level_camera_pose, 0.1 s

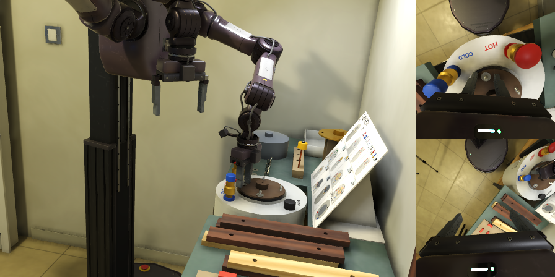R -54 272 1044, 0 100 -1, 88 1 48, 110. L 149 558 1269, 0 100 0, 60 0 80, 38. Base. Camera 1430, 2 31 95, 100 -6 0
R486568511500600499588501548110 L537639567500600500560500580038 B500500500

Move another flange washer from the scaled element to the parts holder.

L537640567500600500560500580000
